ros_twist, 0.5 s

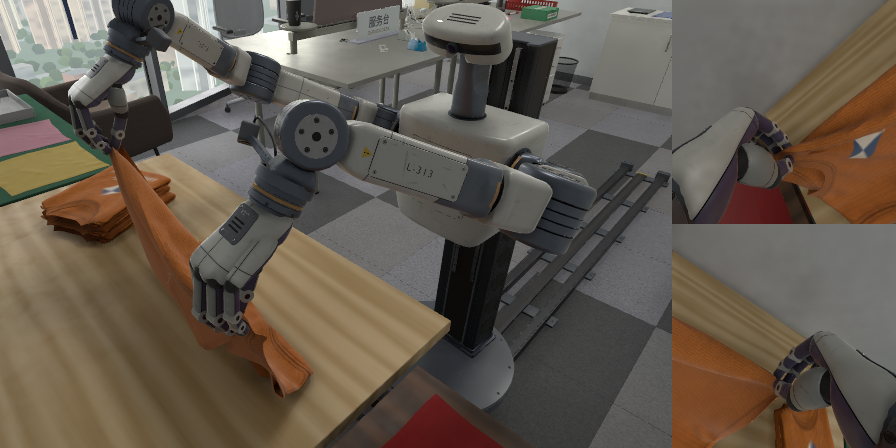R 703 -256 1073, 0 0 -100, 100 -5 0, 0, tips 17 43 123, 21 57 126, 4 56 125, -12 51 122, -28 53 109. L 723 161 1007, 0 0 -100, -100 5 0, 2, tips 16 -44 121, 21 -60 125, 4 -61 124, -12 -57 122, -28 -59 109. Base. Camera 897 537 1387, -55 -63 -55, -75 66 0

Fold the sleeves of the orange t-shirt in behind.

right_twist: {linear: {x: -0.001, y: 0.001, z: 0.031}, angular: {x: 0.00, y: 0.00, z: 0.00}}
right_gripper: {position: 0.000}
right_thumb: {thumb_x: 0.000, thumb_y: 0.000, thumb_z: 0.000}
right_index: {index_x: 0.000, index_y: 0.000, index_z: 0.000}
right_middle: {middle_x: 0.000, middle_y: 0.000, middle_z: 0.000}
right_ring: {ring_x: 0.000, ring_y: 0.000, ring_z: 0.000}
right_little: {little_x: 0.000, little_y: 0.000, little_z: 0.000}
left_twist: {linear: {x: 0.001, y: 0.000, z: 0.031}, angular: {x: 0.00, y: 0.00, z: 0.00}}
left_gripper: {position: 0.000}
left_thumb: {thumb_x: 0.000, thumb_y: 0.000, thumb_z: 0.000}
left_index: {index_x: 0.000, index_y: 0.000, index_z: 0.000}
left_middle: {middle_x: 0.000, middle_y: 0.000, middle_z: 0.000}
left_ring: {ring_x: 0.000, ring_y: 0.000, ring_z: 0.000}
left_little: {little_x: 0.000, little_y: 0.000, little_z: 0.000}
cmd_vel: {linear: {x: 0.000, y: 0.000}, angular: {z: 0.000}}
